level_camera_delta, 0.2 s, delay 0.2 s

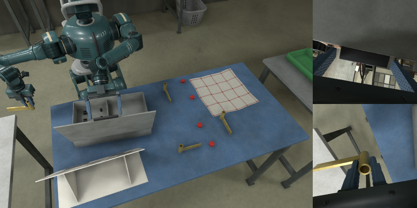R -643 887 718, 0 100 0, 99 0 13, 22. L -195 718 532, 18 54 -82, 98 0 21, 110. Base. Camera 1075, 1 77 63, 100 -2 0

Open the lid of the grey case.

R555506488500499500478 L498479546503497501462 B500500500
